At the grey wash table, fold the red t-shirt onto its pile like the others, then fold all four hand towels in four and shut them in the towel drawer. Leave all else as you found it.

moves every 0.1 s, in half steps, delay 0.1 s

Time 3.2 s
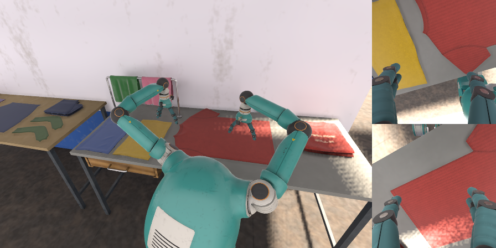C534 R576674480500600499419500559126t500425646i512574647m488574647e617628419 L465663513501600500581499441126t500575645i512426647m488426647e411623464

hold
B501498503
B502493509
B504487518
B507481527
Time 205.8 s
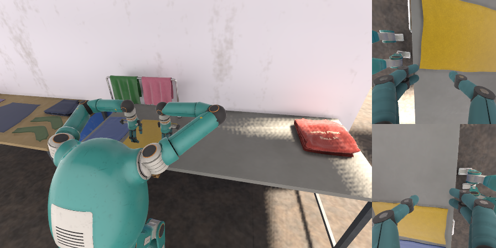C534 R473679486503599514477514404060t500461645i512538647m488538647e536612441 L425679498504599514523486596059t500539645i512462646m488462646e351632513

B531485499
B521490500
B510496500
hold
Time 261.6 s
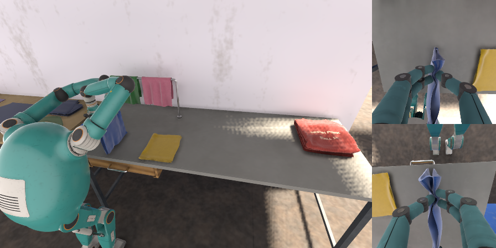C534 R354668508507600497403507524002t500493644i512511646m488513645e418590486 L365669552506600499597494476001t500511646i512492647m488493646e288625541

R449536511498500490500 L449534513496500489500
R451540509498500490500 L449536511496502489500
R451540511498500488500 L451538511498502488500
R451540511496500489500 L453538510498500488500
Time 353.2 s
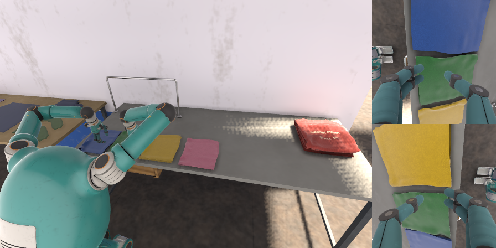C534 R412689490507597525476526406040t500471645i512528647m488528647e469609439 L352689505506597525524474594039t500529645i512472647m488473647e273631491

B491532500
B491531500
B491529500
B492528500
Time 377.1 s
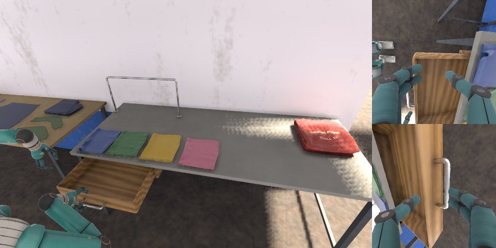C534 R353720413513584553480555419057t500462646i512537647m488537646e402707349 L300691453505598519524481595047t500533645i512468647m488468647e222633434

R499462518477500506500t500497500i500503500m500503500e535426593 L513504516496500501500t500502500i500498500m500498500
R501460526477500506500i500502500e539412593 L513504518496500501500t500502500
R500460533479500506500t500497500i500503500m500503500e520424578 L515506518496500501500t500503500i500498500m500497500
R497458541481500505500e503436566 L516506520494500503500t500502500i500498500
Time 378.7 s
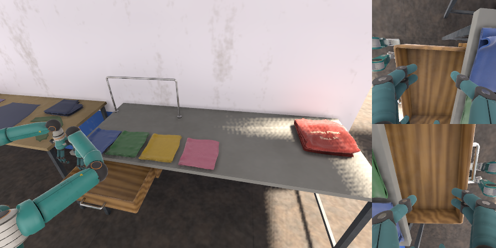C534 R350698459501600504476504403069t500456646i512543647m488542646e393652399 L315697472501600502525498597067t500543645i512459647m488459647e249639438

R501498538496500501500 L510502512
R501500526498500500500 L506502509
R499500516498500500500 L505502505500498500500
R499500508
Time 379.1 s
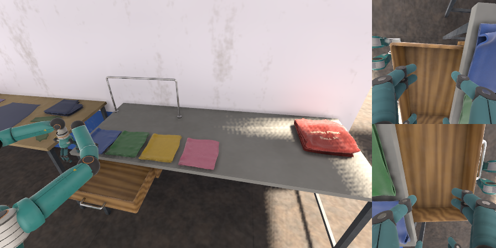C534 R350698466500600500476500403069t500456646i512543647m488542646e386650402 L318698475500600500524500597068t500544645i512458647m488458647e252639437

L500500502500500500500
hold
hold
B501500500
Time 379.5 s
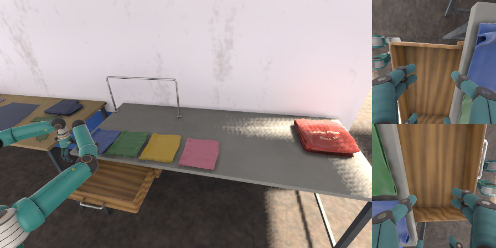C534 R350698467500600500476500403069t500456646i512543647m488542646e386650403 L318698475500600500524500597069t500544645i512458647m488458647e252639437

B507502500
L500500500 B518505500
B530509500
B541512501
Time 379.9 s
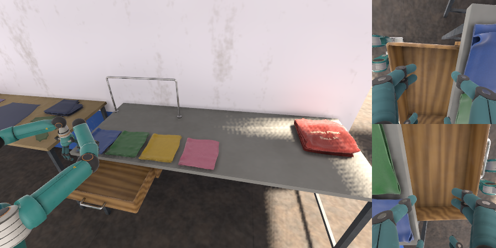C534 R350698474500600500476500403069t500456646i512543647m488542646e385650410 L318698482500600501524499597069t500544645i512458647m488458647e252639445

B549514501
B555516501
B559517501
B559518501
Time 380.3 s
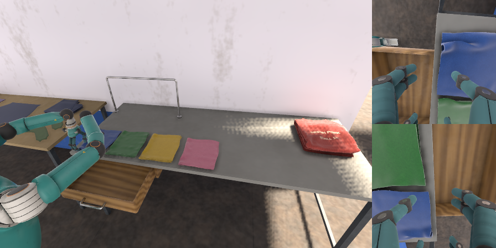C534 R349698499500600500476500403069t500456646i512543647m488542646e385650435 L316698507500600500524500597069t500544645i512458647m488458647e251639470

B556517501
B552515501
B545513500
B534510500
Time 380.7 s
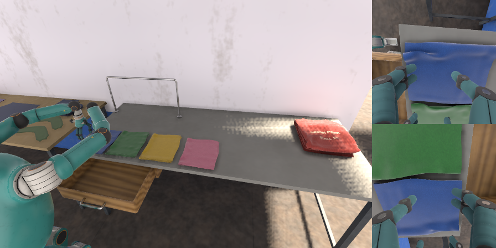C534 R347698524500600499476499403069t500456646i512543647m488542646e383650460 L315698532500600500524500597069t500544645i512458647m488458647e250639494

B523506500
B511503500
hold
hold
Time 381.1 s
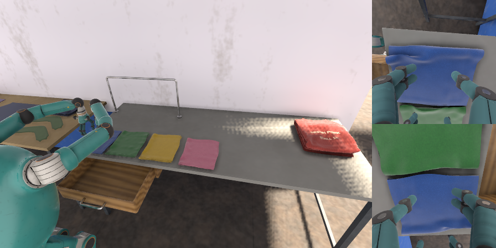C534 R347698531500600499476499403069t500456646i512543647m488542646e383650466 L315698539500600500524500597069t500544645i512458647m488458647e250639500

hold
hold
hold
hold
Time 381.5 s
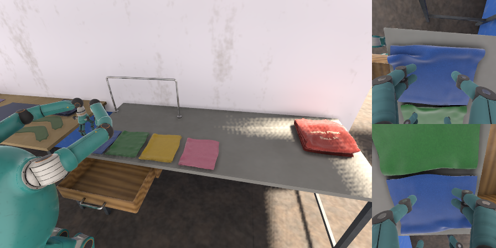C534 R347698530500600500476500403069t500456646i512543647m488542646e383650466 L315698538500600500524500597069t500544645i512458647m488458647e250639500

hold
R498506498 L500506498
R495514497 L497514496
R491524495 L497524494
R491530493 L497530494
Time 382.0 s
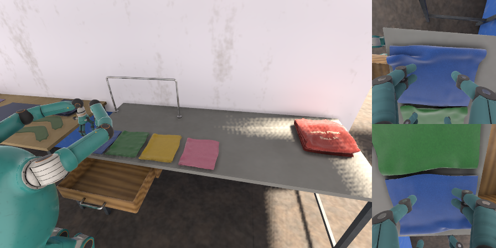C534 R346701530500600500476500403069t500456646i512543647m488542646e383652466 L315701538500600500524500597069t500544645i512458647m488458647e249641500

R493534495 L497534494
R495534497 L497536496
R498536498 L500534498500502500500
R498534500 L500534498
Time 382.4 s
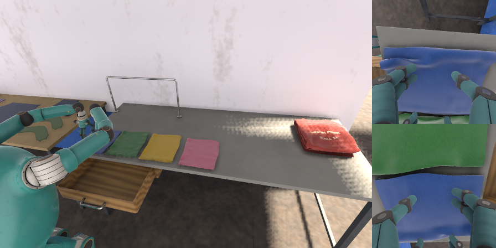C534 R345709529500600500476500403069t500456646i512543647m488542646e383656465 L314709537500600500524500597069t500544645i512458647m488458647e248645500

R500526500 L500526500
R500518500 L500516500
L500508500
L500504500
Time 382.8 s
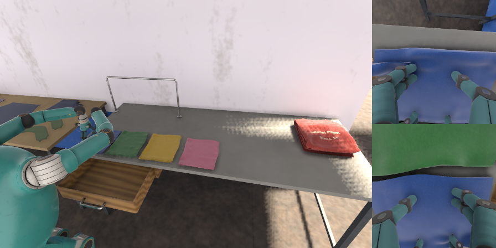C534 R345713529500600500476500403069t500456646i512543647m488542646e382658465 L314713537500600500524500597069t500544645i512458647m488458647e249647500

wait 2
R500500500
R500502500 L500502500
R500506500 L500506500
R500508500 L500508500
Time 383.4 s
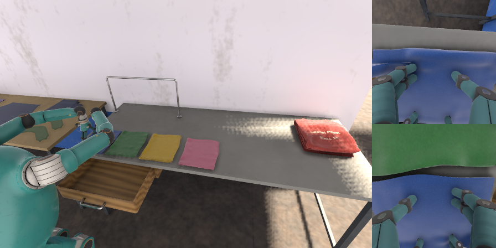C534 R345713529500600500476500403069t500456646i512543647m488542646e382658465 L314713537500600500524500597069t500544645i512458647m488458647e249647500

R500506500 L500506500
R500506500 L500506500
L500506500m500499499
R500504500 L500506500i500499500
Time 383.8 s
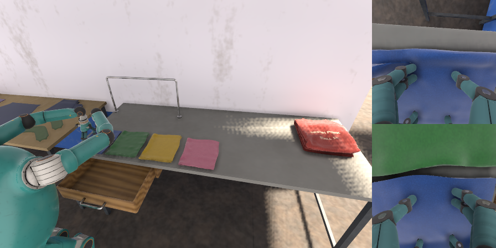C534 R345714529500600500476500403069t500456646i512543647m488542646e382659465 L314714537500600500524500597069t500544645i512457647m488458647e249647500

R500506500
Ri500501500
Lm500499500
Rm500501501
hold
Rt500504499i500496500m500496500 Lt500496500i500504500m500504500
Rt500505500i500495500m500495500 L500506500t500495500i500505500m500505500
Lt500495500i500505500
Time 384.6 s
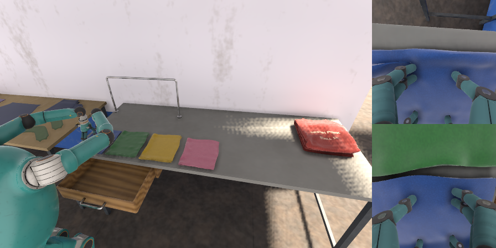C534 R345715529500600499476499403065t500458645i512541646m488541647e382659465 L314714536500600500524500597065t500542645i512459646m488460646e249648500

Rt500505500i500495500m500495500 Lt500495500i500505500m500505500
R500506502t500505500i500495500m500495500 Lt500495500i500505500m500505500
Rt500505500i500495500m500495500 Lt500495500
Rt500505500i500495500m500495500 L500506502t500495500i500505501m500505501
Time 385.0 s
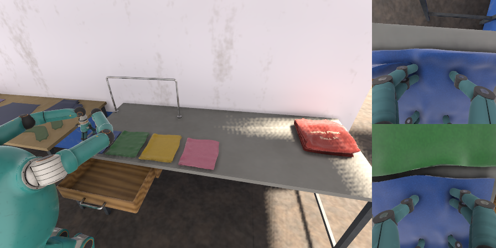C534 R345715529500600499476499403058t500462646i512538646m488537647e382659465 L314714536500600500524500597058t500538645i512462646m488463646e249648500

Rt500505500i500495500m500495500 L500508502t500495500i500505501
R502508502t500505500i500495500m500495500 Lt500495500m500505500
Rt500505500i500495500m500495500 Lt500495500i500505500m500505500
Rt500505500i500495500m500495500 L498506502t500495500i500505500m500505500
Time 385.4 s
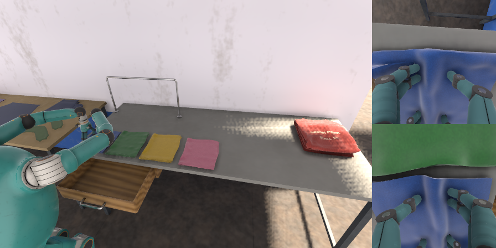C534 R345715529500600500476500403049t500467646i512534646m488533647e382659465 L314714536500600500524500597050t500533645i512464647m488467647e249648500

Rt500505500m500495500 Lt500495500i500505500m500505500
Rt500505500i500495500m500495500 Lt500495500i500505500m500505500
R500506500t500505500m500495500 Lt500495500i500505500m500505500
Rt500505500i500496500m500495500 L500508502t500495500i500505500m500505500
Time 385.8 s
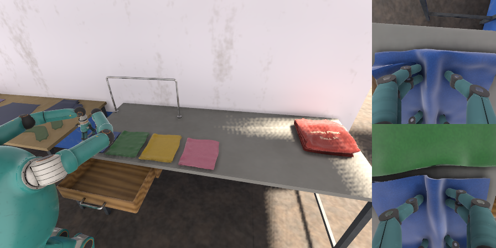C534 R345715529500600500476500403039t500473646i512529646m488529647e382659465 L314714536500600500524500597040t500528646i512469646m488472647e249648500

Rt500505500i500496500m500495500 Lt500495500i500505500m500505500
Rt500505500i500496500m500495500 Lt500495500i500505500m500505500
Rt500505500i500496500m500495500 L498506502t500495500m500505500
R502508502t500505500i500496501m500495500 Lt500495500i500504500m500505500
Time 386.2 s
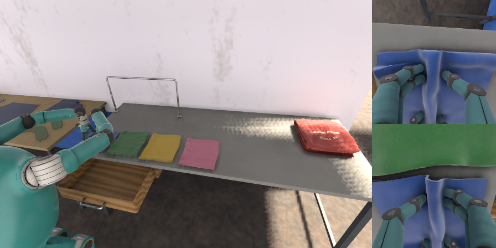C534 R345715529500600500476500403029t500478646i512525646m488524647e382659465 L314714536500600500524500597031t500523646i512473646m488476647e249648500

Rt500505500i500496501m500495500 Lt500495500i500504500m500505500
Rt500505500i500496500m500495500 Lt500494500i500504500m500505500
Rt500506500i500495500m500495500 Lt500494500i500504500m500505500
R502506502t500506500i500495500m500495500 L500508502t500494500i500504501m500505500
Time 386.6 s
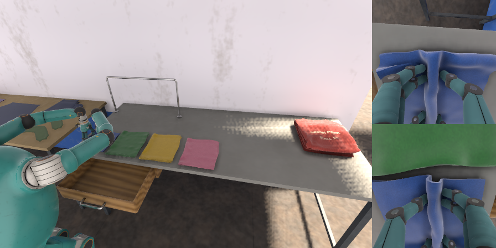C534 R345715529500600500476500403022t500482646i512522647m488520647e382659465 L314714536500600500524500597023t500518646i512476646m488480647e249648500

Rt500506500i500495500m500495500 Lt500494500i500504501m500505500
Rt500506500i500495500m500494500 Lt500493499i500504500m500505500
Rt500502499i500494500m500494500 Lt500493499i500505500m500506500
Rm500493500 Lt500498499i500505500m500506500
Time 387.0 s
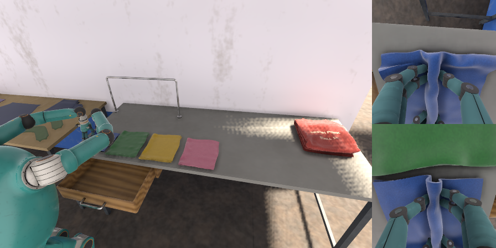C534 R345714529500600500476500403015t500486647i512519647m488518647e382659465 L314714536500600500524500597015t500514646i512480647m488483647e249648500

Ri500494500m500492499 Li500505500m500507499
Ri500493499m500492499 L498508502i500505500m500502499
Ri500493499m500497498 L498508502i500505500
Rt500502499i500493499m500498499 Li500505500
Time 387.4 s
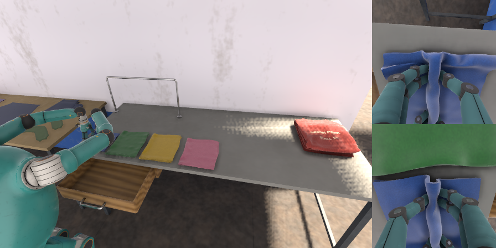C534 R345714529500600500477500403013t500484646i512515647m488514648e382659465 L314714536500600500525500597013t500515646i512484647m488485647e249648500

R502506502i500498499m500497499 Li500506500
Rt500507498i500495498m500493498 L498506502t500497499i500501499m500502499
Rt500512495i500491496m500489496 Lt500492497i500505498m500506498
Rt500515494i500489496m500487495 Lt500487495i500508497m500510497
R502506502i500489496 L498508502t500485493i500510496m500512496
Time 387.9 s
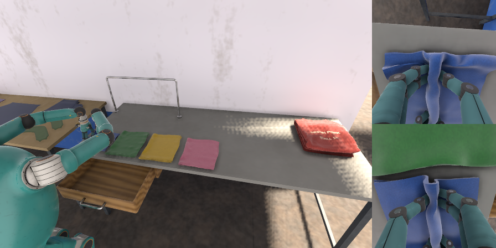C534 R345714529500600500476500403008t500488645i512513646m488512647e382659465 L314714536500600500524500597009t500512645i512486646m488486646e249648500

Lm500511496
R502508502 Lt500487494
Li500509497
hold
L498508502
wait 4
L498508502
hold
hold
R502500502500502500500 L498502502
R502492500 L498494502
R502478500 L498478502
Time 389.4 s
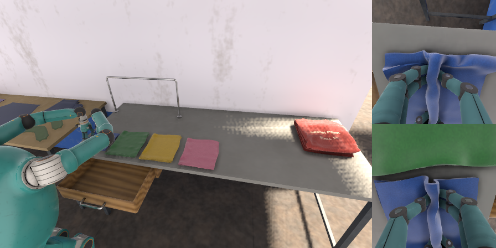C534 R345714529500600500476500403007t500488645i512513646m488512647e383659465 L314714536500600500525500597008t500512645i512486646m488486646e249647500

R502462500 L498462502
R502450500 L500452500
R502446498 L500446500500498502500
R502446500 L500446500
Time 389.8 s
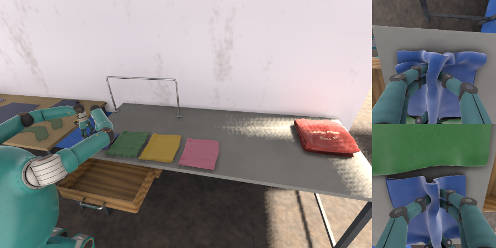C534 R345704529500600500476500403007t500488645i512513647m488512647e384654465 L314704536500600500524500597008t500512645i512487646m488486646e248642500

R502448498 L500448498
R501450496 L501452496
R503452491 L503452491
R503454483e518468497 L503454481
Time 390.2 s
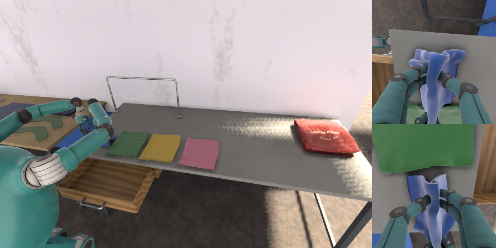C534 R345693528500600500476500403007t500488645i512513647m488512647e384649466 L314694536499600500524500597008t500512645i512486646m488486646e248636500

R503454473e527462491 L503454473
R505460469e530462489 L505460471
R505468471e527466489 L505466473
R504480479e519480491 L502480477
